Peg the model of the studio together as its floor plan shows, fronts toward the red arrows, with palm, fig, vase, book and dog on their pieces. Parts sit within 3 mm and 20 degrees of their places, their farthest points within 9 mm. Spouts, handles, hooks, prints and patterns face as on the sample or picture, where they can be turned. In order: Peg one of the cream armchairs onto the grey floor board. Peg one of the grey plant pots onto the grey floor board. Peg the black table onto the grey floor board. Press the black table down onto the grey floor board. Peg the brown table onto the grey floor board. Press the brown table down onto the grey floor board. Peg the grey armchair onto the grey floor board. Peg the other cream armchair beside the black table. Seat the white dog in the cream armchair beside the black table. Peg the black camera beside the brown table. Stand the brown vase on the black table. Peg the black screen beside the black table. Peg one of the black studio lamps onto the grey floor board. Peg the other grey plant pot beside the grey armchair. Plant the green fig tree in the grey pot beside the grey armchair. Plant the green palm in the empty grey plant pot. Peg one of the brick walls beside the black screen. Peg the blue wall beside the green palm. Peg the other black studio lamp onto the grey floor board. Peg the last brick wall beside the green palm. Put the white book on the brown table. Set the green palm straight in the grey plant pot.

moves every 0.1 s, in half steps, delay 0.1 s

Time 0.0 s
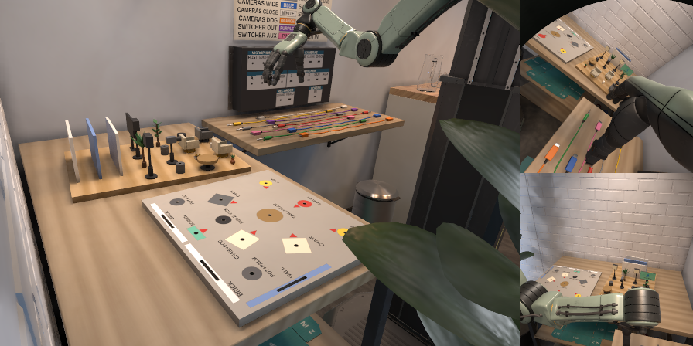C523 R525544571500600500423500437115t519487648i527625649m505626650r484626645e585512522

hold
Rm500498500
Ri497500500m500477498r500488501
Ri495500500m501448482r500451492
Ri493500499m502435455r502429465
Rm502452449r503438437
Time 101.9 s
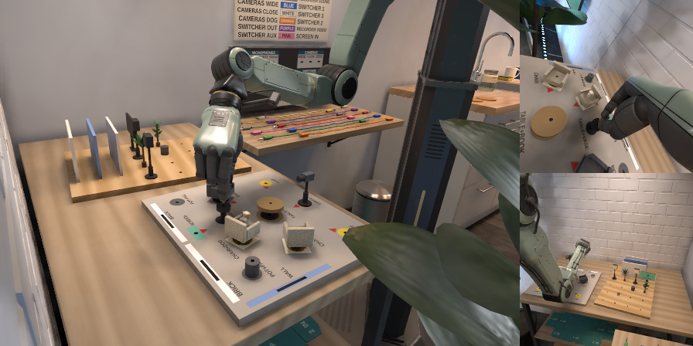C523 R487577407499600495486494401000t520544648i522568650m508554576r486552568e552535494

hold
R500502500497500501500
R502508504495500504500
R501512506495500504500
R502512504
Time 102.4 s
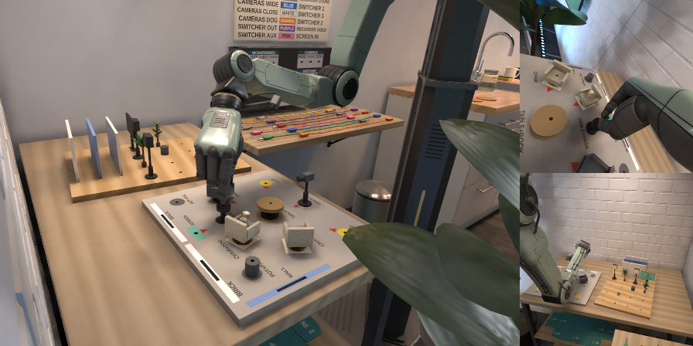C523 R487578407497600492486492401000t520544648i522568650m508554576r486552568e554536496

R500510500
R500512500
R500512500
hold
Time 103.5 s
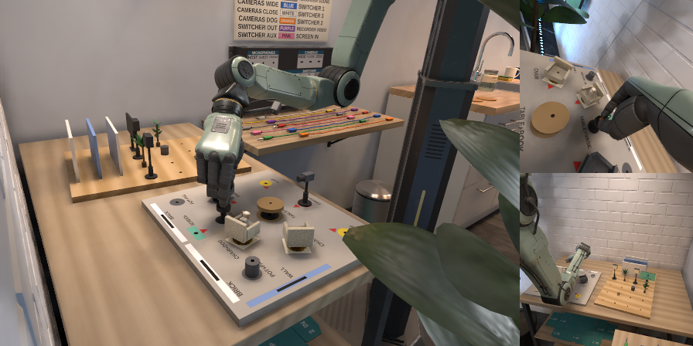C523 R487580407497600491486491401000t520544648i522568650m508554576r486552568e554536496

R501506498t500503499i500497499
R500504500t500499500i500501500
R500502500
R500500500t500499500i500501500
R500496500i500501500
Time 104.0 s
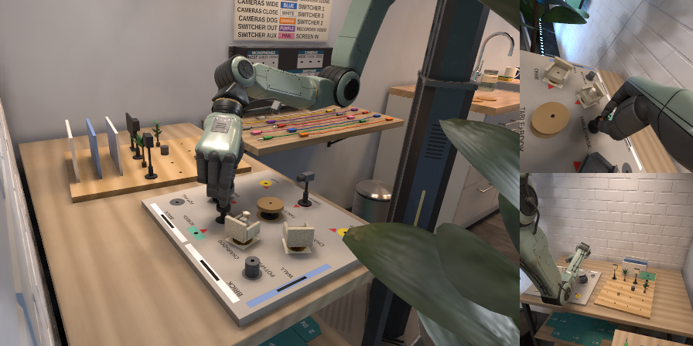C523 R487580407497600491486491401000t520543648i522570650m508554576r486552568e554537496

R500478500t501497500i500503500
R499454502t501498500i500501500m500500501r500500501
R494430510500504500500t500495500i499504500m500500502r500499502
R484422523500508500500t500498500m500498505r500498506
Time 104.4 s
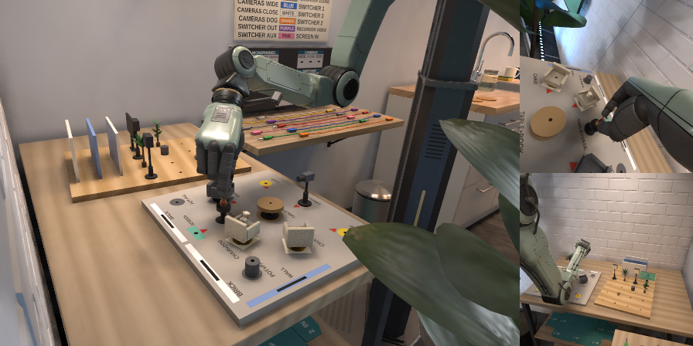C523 R486571408496600491485491402004t520540648i522572650m508554577r486551569e554536496

R465434544500512500500t500497500i499503500m500496506r500499506
R448454562501516498500i499502500m500499508r500499507
R438476574501518498500r500499506
R432488580501520498500t499499500m500502504
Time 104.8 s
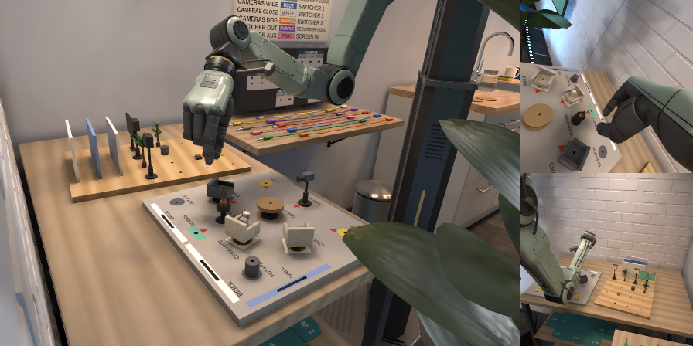C523 R476560421496600492474491404007t520537648i521576650m508552585r487549577e550536498

R431494582501524498500m500500503r500499503
R431492582501526498500m500500503
R431492582502526501500t500499501
R430494583502526501500m500500502
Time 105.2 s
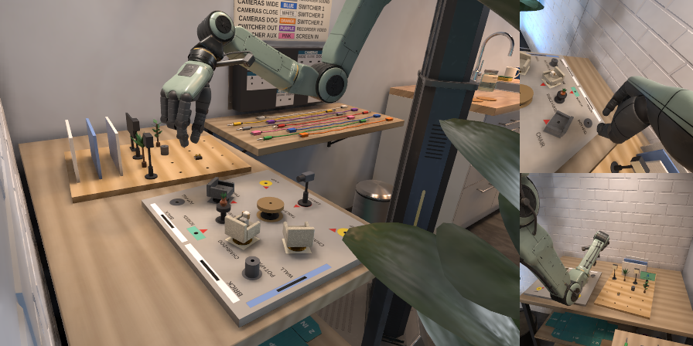C523 R461558439495600492456491410009t519536648i521576650m508552588r487548579e546535503

R430494583503526499500
R431494582501528498500
R431494582500528500500
R431492582502528501500
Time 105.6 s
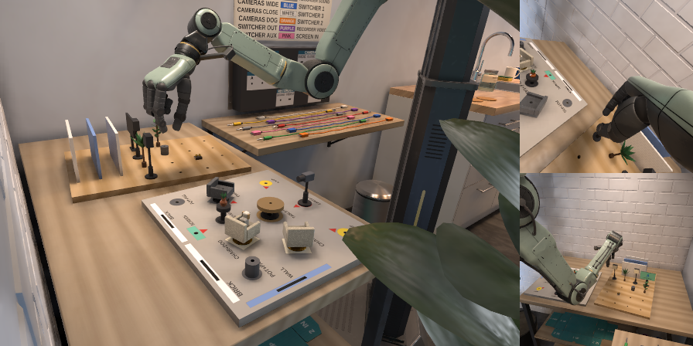C523 R445557457495600493439492421009t519536649i521576650m508552590r487548580e540533507

R431492582502528501500
R429492581502528501500
R432494580500526500500
R431492582500526500500
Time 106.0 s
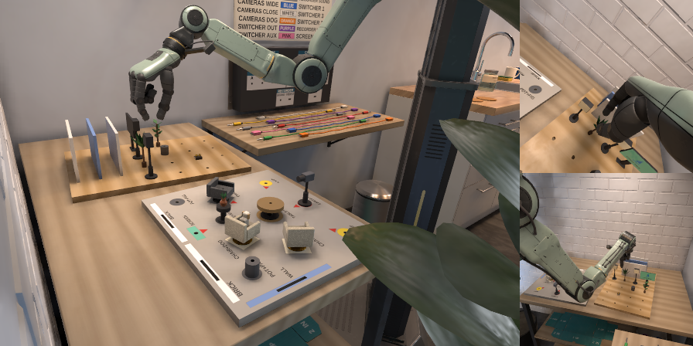C523 R429555475494600495424492436009t519536649i521576650m508552590r487548580e533530512

R431492582502526501500
R431492582502522501500
R432492580502520501500
R435494575500518500500
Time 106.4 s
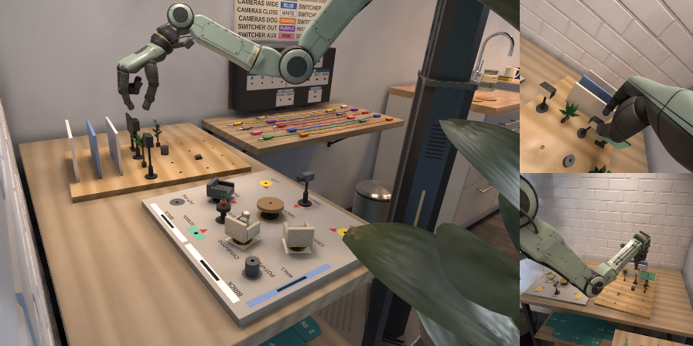C523 R412553495494600496413493451009t519536649i521576650m508552590r487548580e523524517

R449504560500514500500
R463514545502510501500
R480526525502506501500
R493530507
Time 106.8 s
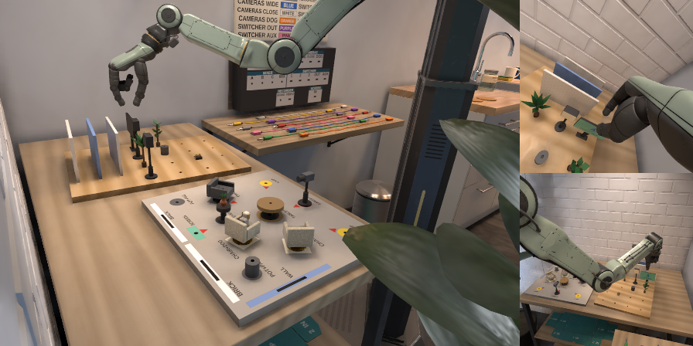C523 R405556503495600496410493457009t519536649i521576650m508552590r487548580e517520520

R500524500
R501510498
hold
R500500500
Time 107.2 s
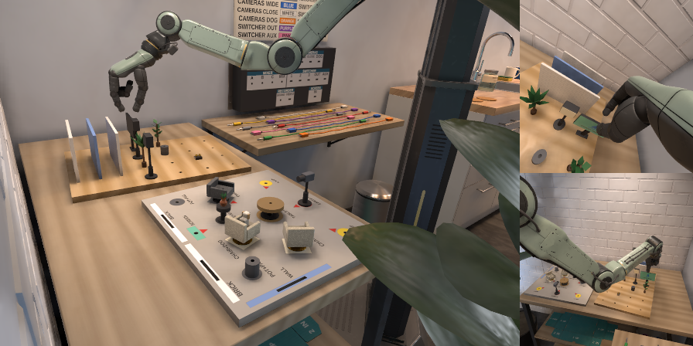C523 R405560503494600496410493457009t519536649i521576650m508552590r487548580e518520520

hold
hold
R500516500
R500530500t500503500
R501534498t500502499
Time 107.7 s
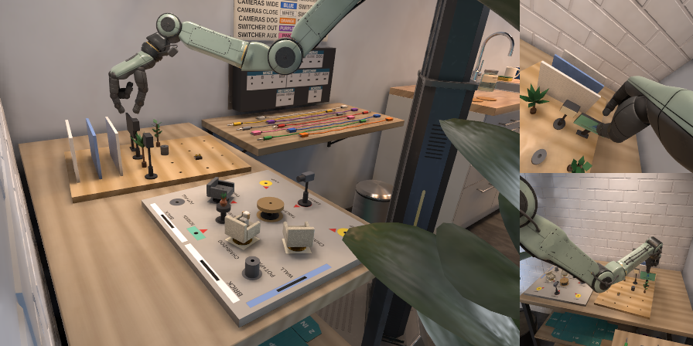C523 R405563503494600496410493457009t519536649i521576650m508552590r487548580e518520520

R500528500t500506498i500496499m500500499r500500499
R500522500t500502500i500500501m500501500r500500501
R500514500t500503501i500497501
R501508498t500501501i500497501r500500501
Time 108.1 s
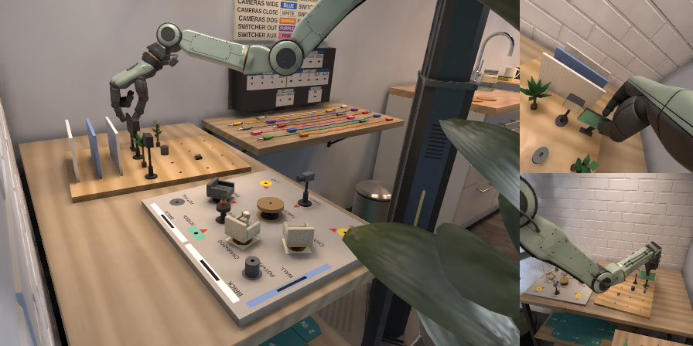C523 R405568503494600496410493457005t519540648i521575651m508553589r487548580e519521520

Rt500502500i500496499
Rt501508498i502490497m500500497r500500497
Rt500502500i501497500m499500500r500500499
Rt500503500i500498501
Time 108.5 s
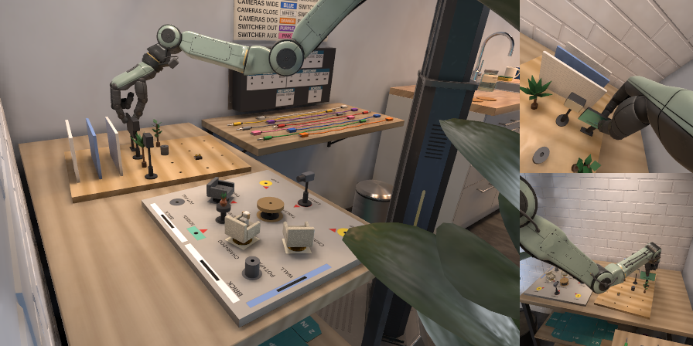C523 R405568503494600496410493457000t520545648i522567649m508553588r487548578e519521520

Rt499500500i500502500
Rt500508498i501493498m500500498r500500499
Rt501513496i502487496m501500496r500500496
Rt502514496i502487496
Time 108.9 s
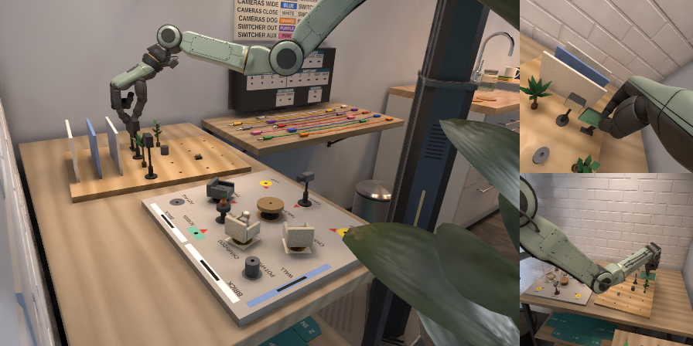C523 R405568503494600496410493457000t519546648i522567650m508553587r487548578e519521520

R500496500m500500496r500500496
R500478500m500500496r500500497
R500454500m500500496r500500497
R499428502m500500496r500501497
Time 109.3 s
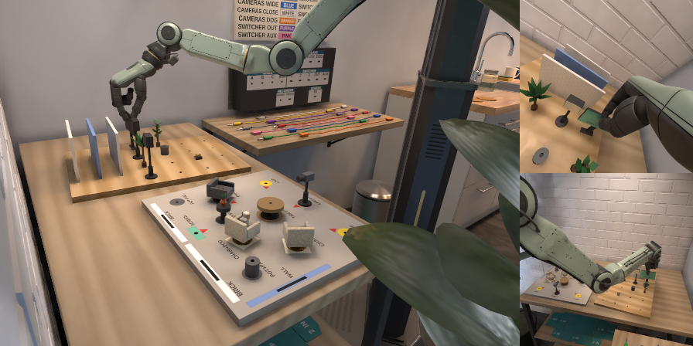C523 R405563503494600496410493457000t520547648i522566650m508553582r487548573e519521520

R500410500
R501398498m500500496r500501497
R503396495
R512400481m500500497r500501497
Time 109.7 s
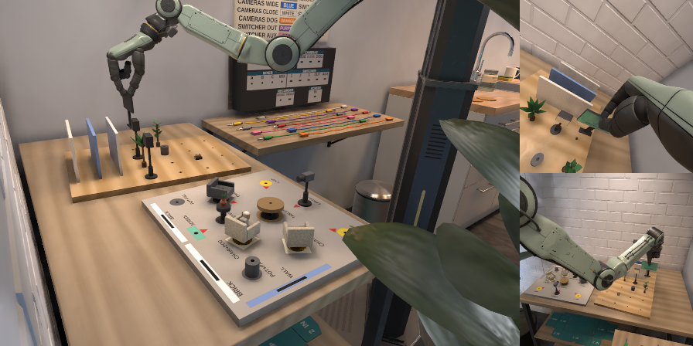C523 R405542503494600496410493457000t519547648i522566650m508553578r487550570e515517520

R522412464501498498500m500501498
R536434442501496498500
R545458427m500501499r500502499
R553486415
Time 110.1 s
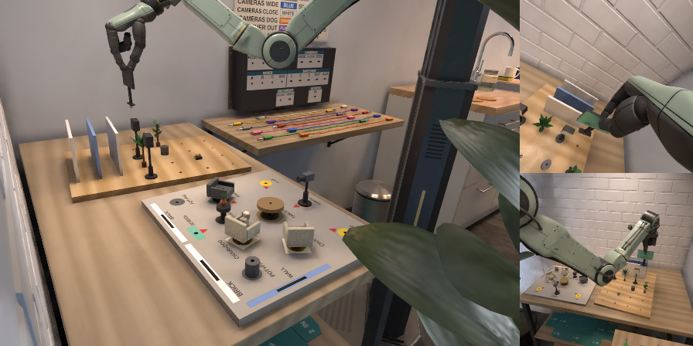C523 R413527492494600497411493456000t519547648i522566650m508554576r487551568e514517515

R555504412498498499500
R556512410498496499500
R555514412
R555516412500498500500
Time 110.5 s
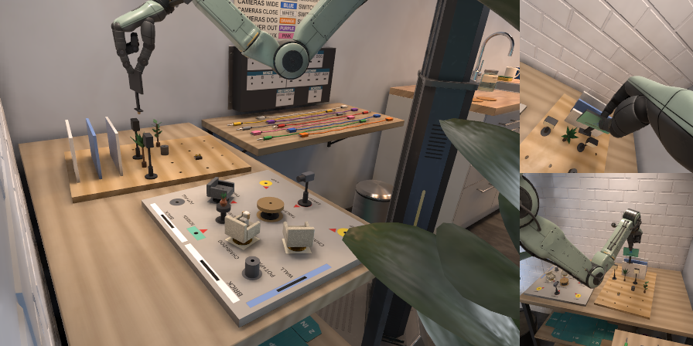C523 R425529472494600496411493455000t519547648i522566650m508554576r487552567e522523506

R556516413500496500500
R556516413
R555514412
R555514412499498497500
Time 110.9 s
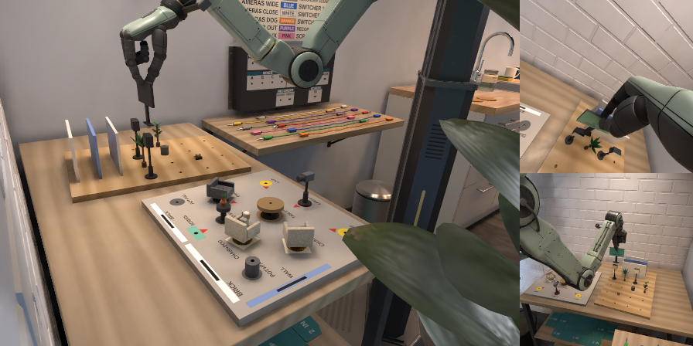C523 R437533453494600496412493453000t519547648i522566650m508554576r487552567e531527498

R555516412498496499500
R555516414500496500500
R555514414
R556514413498498499500
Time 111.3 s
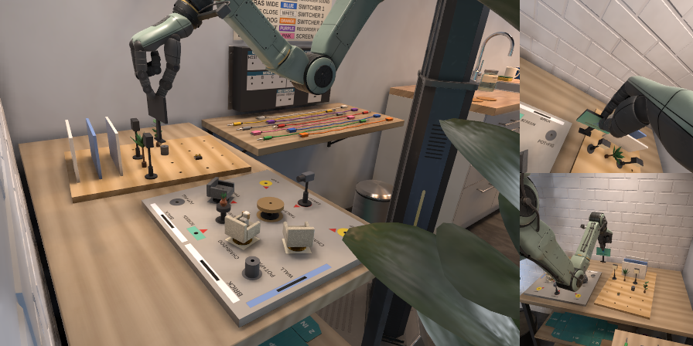C523 R449536433494600497413493451000t519547648i522566650m508554576r487552567e538529491

R555516412498498499500
R555516412500498500500
R555514412500496500500
R555518414
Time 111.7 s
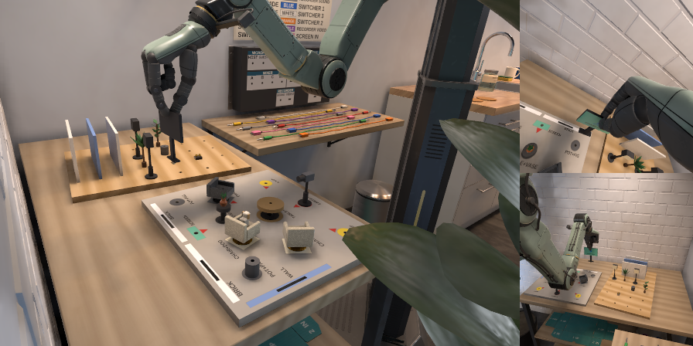C523 R462540414494600497414493450000t519547648i522566650m508554576r487552567e544529484

R554524416t504512496
R549542425
R540562435499498502500
R527578456
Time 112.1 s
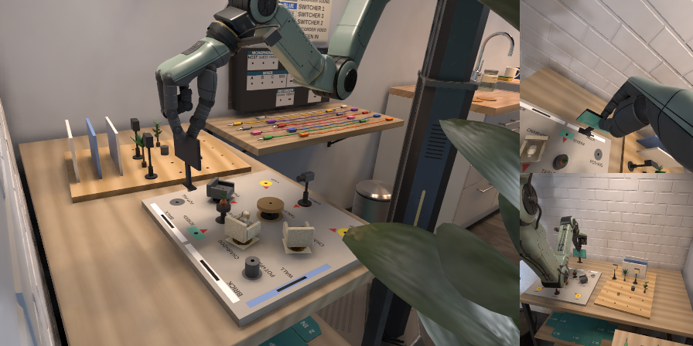C523 R472549397494600497414493449000t520547648i522566650m508554576r487552567e549529479

R517582476498498499500
R508566491
R501546498
R499524502
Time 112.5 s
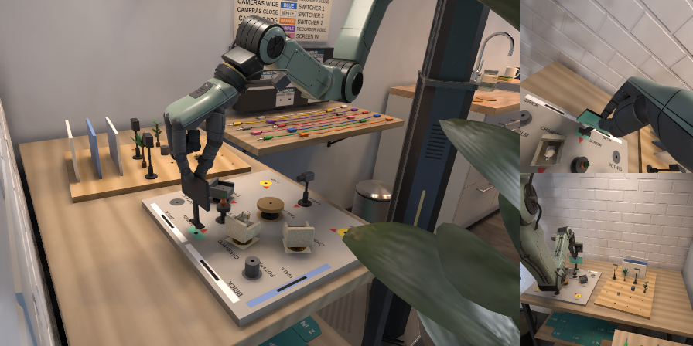C523 R475563393495600496415494448000t520547648i522566650m508554576r487552567e552531480

R499510502
hold
hold
R499500502499502502500
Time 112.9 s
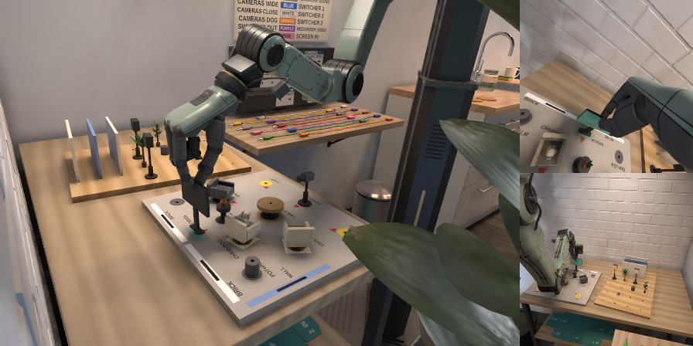C523 R475564393495600496415493448000t520547648i522566650m508554576r487552567e553531481

R502500501501504503500
R502498501502504504500
R502498501500506504500
R502502501
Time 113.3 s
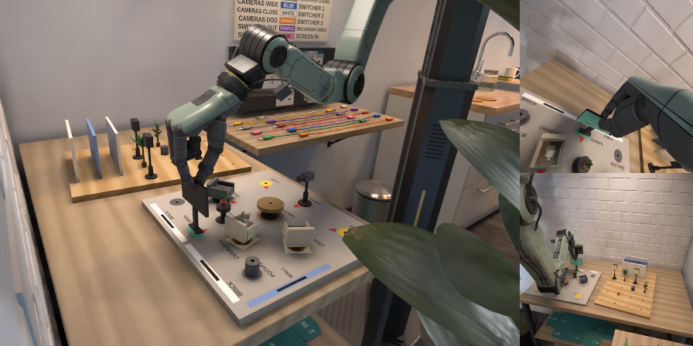C523 R475564394492600496413491451000t520547648i522566650m508554576r487552567e554532481

R502508501502502501500
R500512500
R500514500500500500500
hold
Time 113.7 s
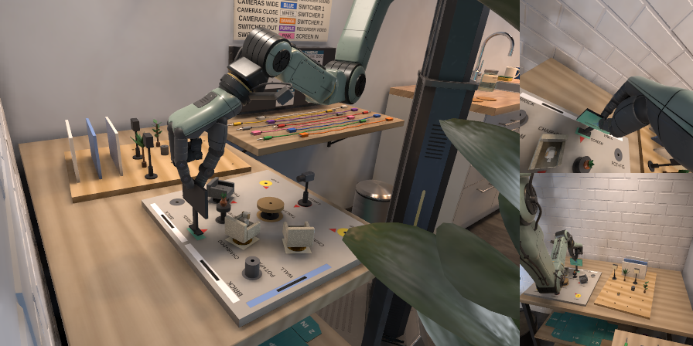C523 R475565394491600496413490452000t520547648i522566650m508554576r487552567e554532481

R501510503
R501512503
R502514501
hold
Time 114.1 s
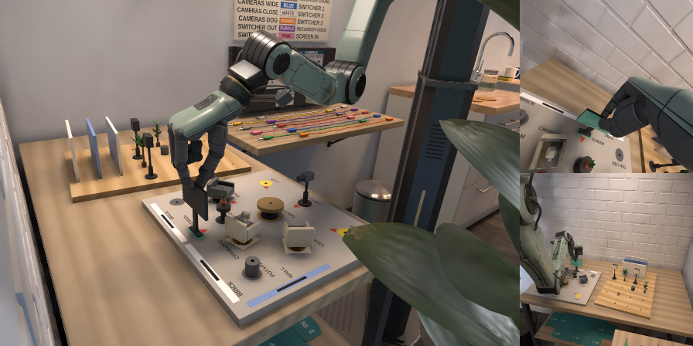C523 R475566394491600496413490452000t520547648i522566650m508554576r487552567e555532481

R500510500
R499512502
hold
hold
hold
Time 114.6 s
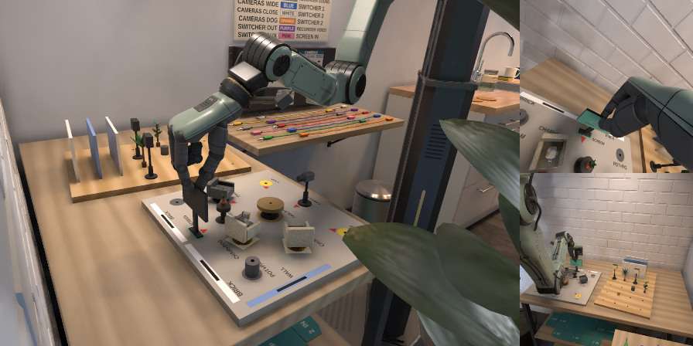C523 R475567394491600496413490452000t520547648i522566650m508554576r487552567e555532481

Rt502506498i501494498
Rt501500500i500500501
R501508503t500499500i500501500
hold
Rt500499500i500500499
R500498500t500499500i500501500
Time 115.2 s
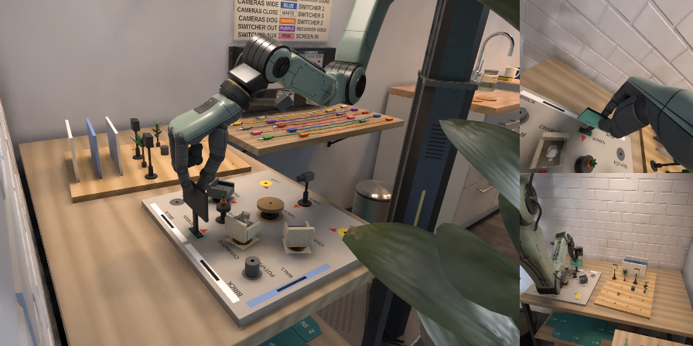C523 R475568394491600497413491452000t520545648i522568650m508554576r487552567e555532482

R500498500t500495500i499505500m500500501r500500501
Rt500490500i498510500m500501504r500498505
Rt500487500i498512499m500498508r500499506
Ri499509500m500498510r500499506
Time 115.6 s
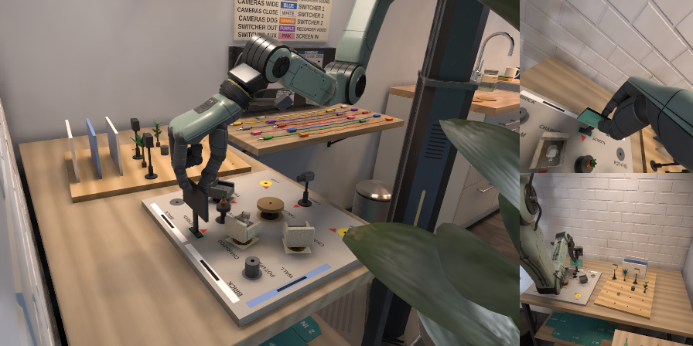C523 R475568394491600497413491452007t520539648i521575650m508555578r487551570e555532481

Ri499505500r500499506
R500496500i500501500m500501504r500498505
R500476500t500496500i499503500m500500503r500498505
R501456503t500498500i500501500
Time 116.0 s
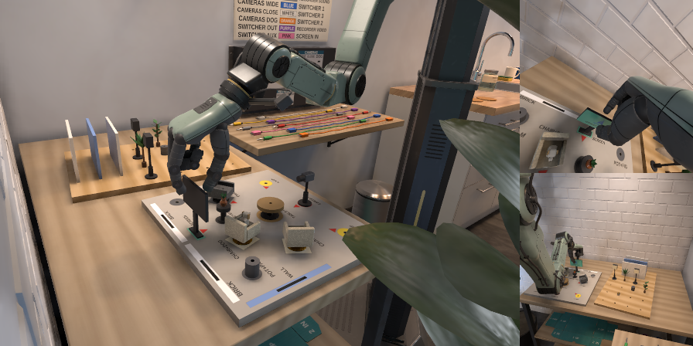C523 R475567394491600497413491452017t520531648i520582650m508553587r487549577e554532481

R495452511500504500500t500495500i499505500
R487458525500508500500t500493500i499506500m500500501
R472474546501516498500
R457490565501524498500
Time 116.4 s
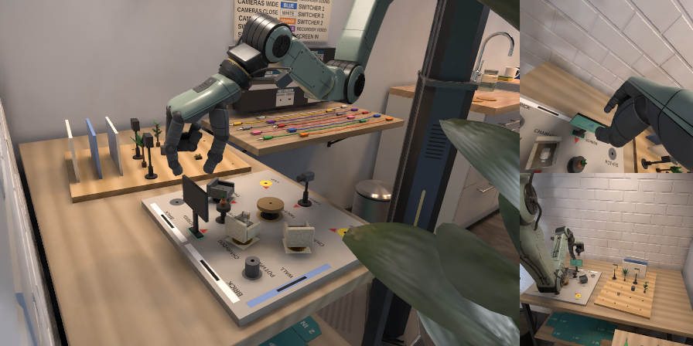C523 R473557398491600497411490456025t520525648i520587650m508552589r487548580e553531481

R448498576501530498500
R449500579501534498500
R454498575501536498500
R455498573503536499500
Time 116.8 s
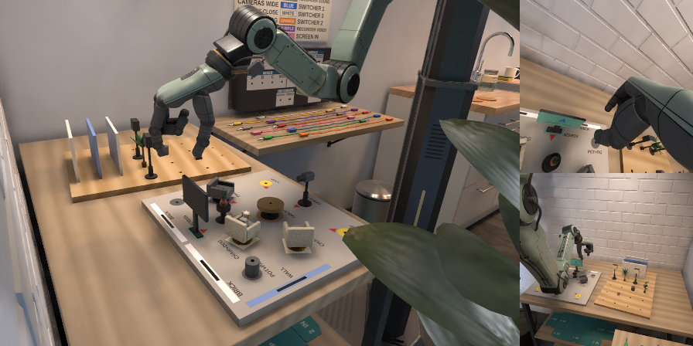C523 R462556414492600499403492478029t519523648i519589650m508552589r487548580e550532485

R455498569503536499500
R457498565500536500500
R458498564500536500500
R459498562501536498500
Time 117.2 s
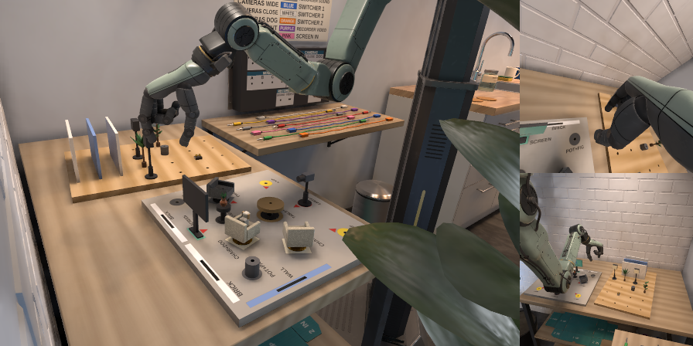C523 R453556429493600501400493505029t519523648i519589650m508552589r487548580e546531486

R459496562501536498500
R459498562501536498500
R460498560500536500500
R460498560500536500500
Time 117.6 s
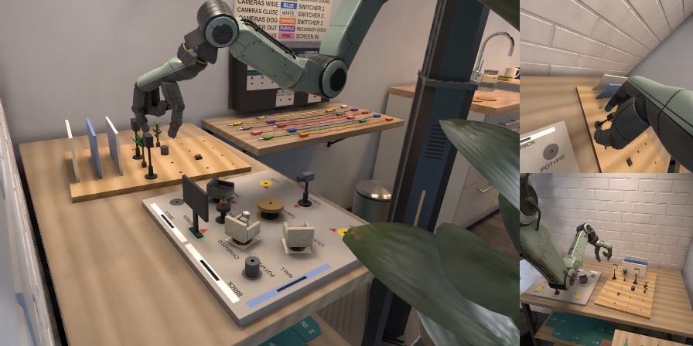C523 R443556443495600502406495532029t519523648i519589650m508552589r487548580e540528486

R461498563500536500500
R458498564500536500500
R457498565501536498500
R456496567501536498500
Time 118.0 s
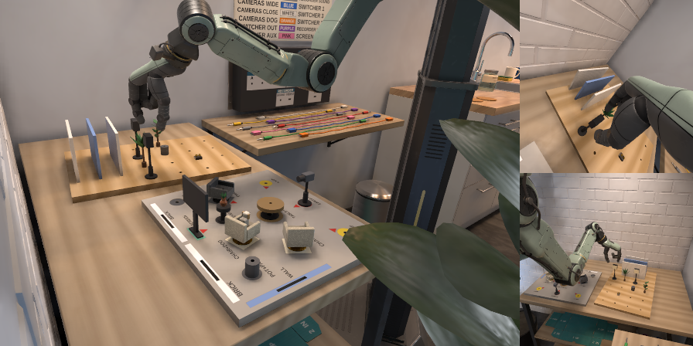C523 R435555457496600502418495557029t519523648i519589650m508552589r487548580e532524486

R455498569500534500500
R455498573500534500500
R451496580500536500500
R448496581500534500500
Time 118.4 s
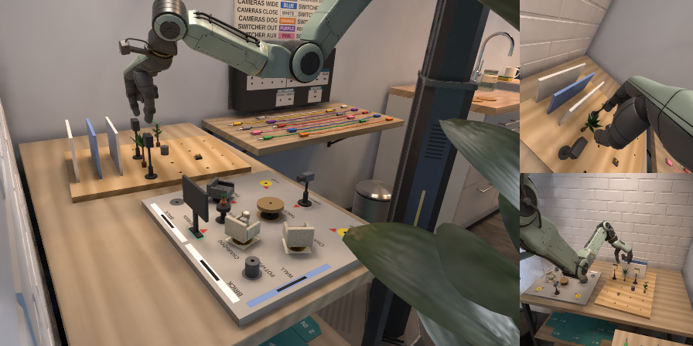C523 R425555473498600503436496577029t519523648i519589650m508552589r487548580e522517489

R454498570500526500500
R465502556500520500500
R479512534
R492522514499504502500
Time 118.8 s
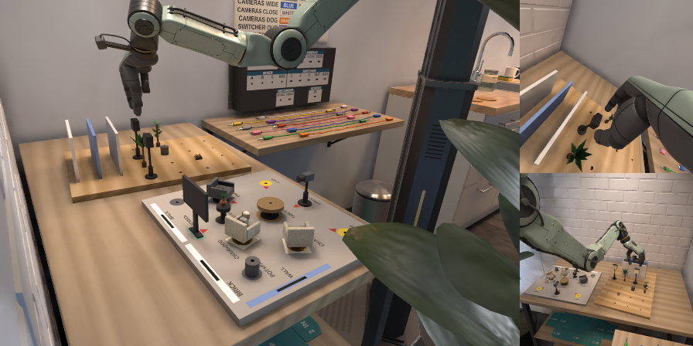C523 R415555487499600503452497588029t519523648i519589650m508552589r487548580e514512492

R499518502
hold
R500502500
hold
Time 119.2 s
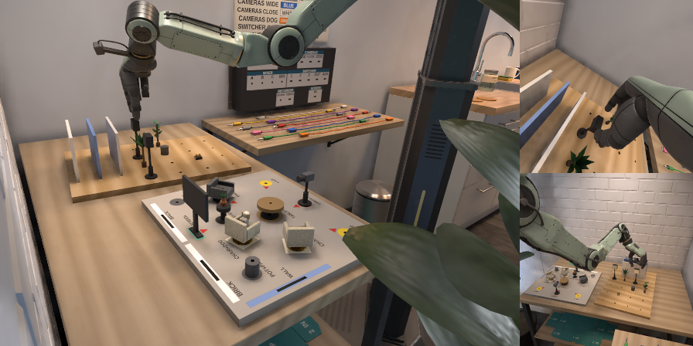C523 R415558487498600502453497588029t519523648i519589650m508552589r487548580e514512492

hold
hold
R500518500
R500536500t500504500i500496500m500500499r500500499
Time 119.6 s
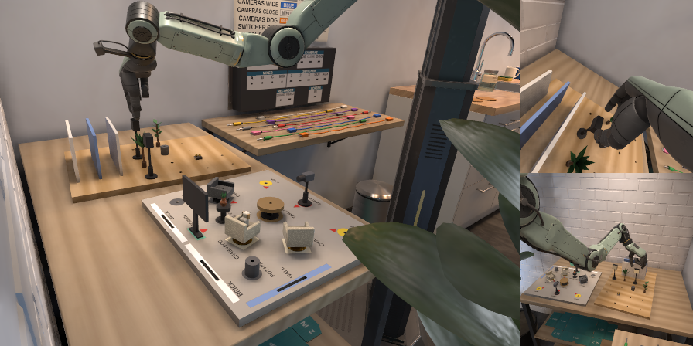C523 R415560488498600502452497588029t519523648i519589650m508552589r487548580e514512492

R502538501t500501500i500499500m499500500r500500501
R500526500t500504500i500496500
R500512500m500500501r500500501
Rt500508499i501491499m500500498r500500497
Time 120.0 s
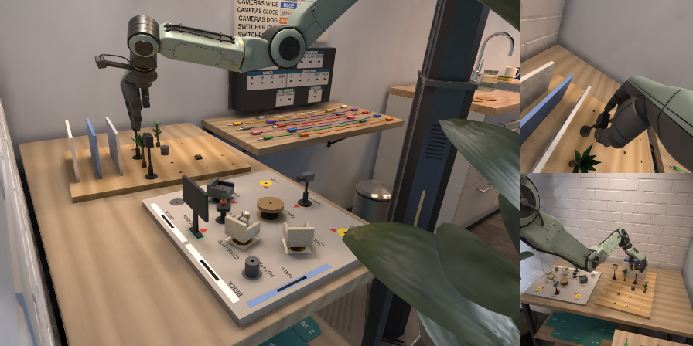C523 R415566488498600502453497588023t520527648i520586650m508552589r487548580e514512492

Rt500500501i500498500m500500501r500500499
Rt500502500i500496500
Rt500502501i500497501
Rt500504500r500500501
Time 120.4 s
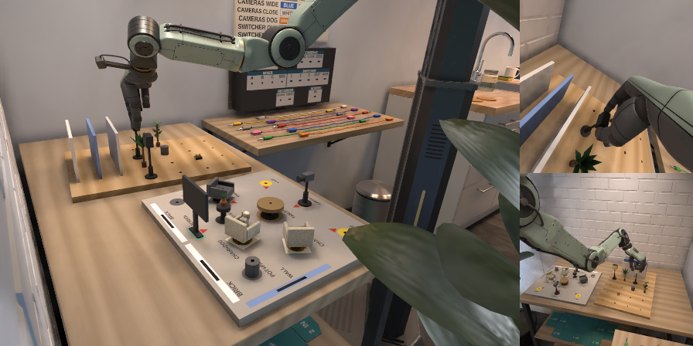C523 R415566488498600502453497588019t520529648i520582650m508552590r487548579e514513492

Rt500504500i501495500
Ri501495499
Rt500508498i501490497m500500497r500500497
Rt501514497i502485496m500499496
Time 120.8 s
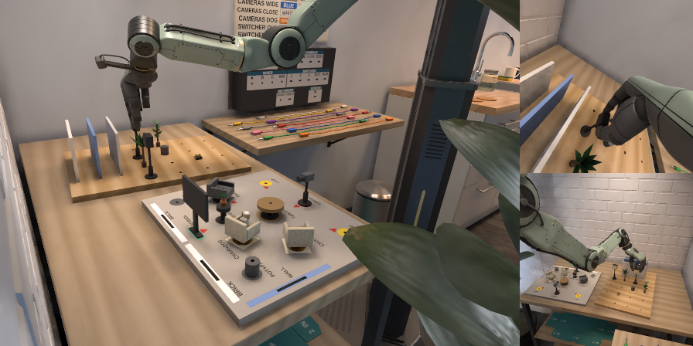C523 R415566488498600502453497588016t520530649i521579650m508552589r487548579e514513492

Rt501516496i502485496r500500496
R502488501t501517496i502485496m500500496r500500496
R502468501m500500496
R500442500t502516496m500500496r500500497
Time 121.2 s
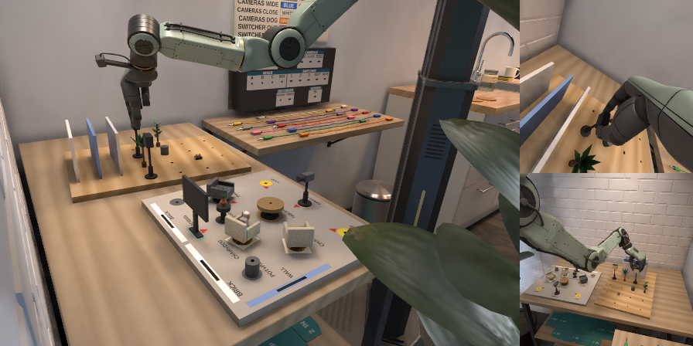C523 R415561488498600502453497588015t519531649i520578650m508552583r487548574e514513492

R500418500500496500500m500500496r500501497
R504404498500488500500
R511400493501480498500m500500496r500501497
R527408484501474498500
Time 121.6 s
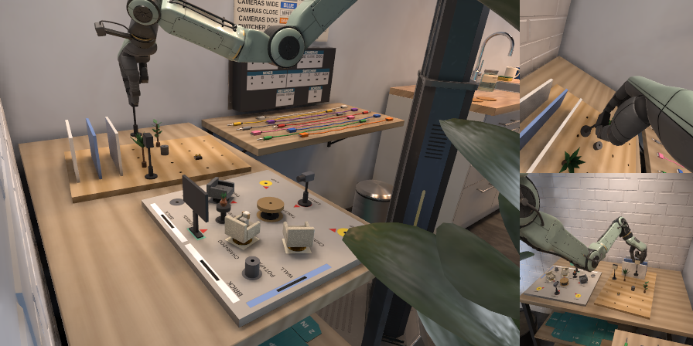C523 R416543487498600502445497584015t520531648i520579650m508552580r487549571e514512492

R547424470500472500500m500501497r500501497
R564448457500470500500
R577474449501466498500
R582496447501464498500m500502499r500501499
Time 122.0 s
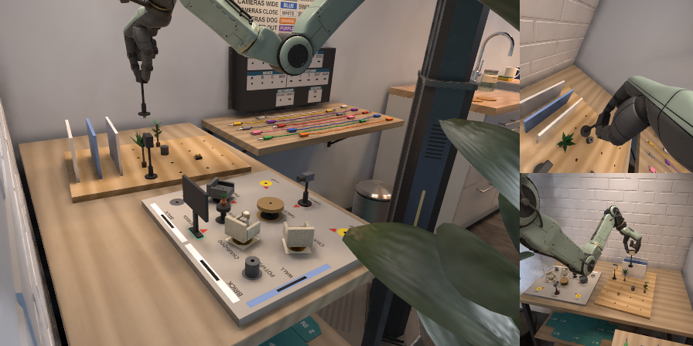C523 R429531479497600502427497569015t520531648i520579650m508553577r487550568e523519491

R580508446499464497500
R579512448499466497500
R575514450501466498500
R574514452501464498500
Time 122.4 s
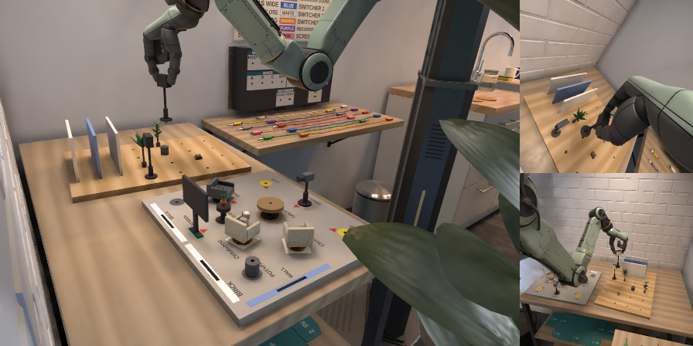C523 R446532468497600502412496547016t520531648i520579650m508554576r487551567e536528491

R572514453499464497500
R571512454498464499500
R569512453498464499500
R568512455499466497500
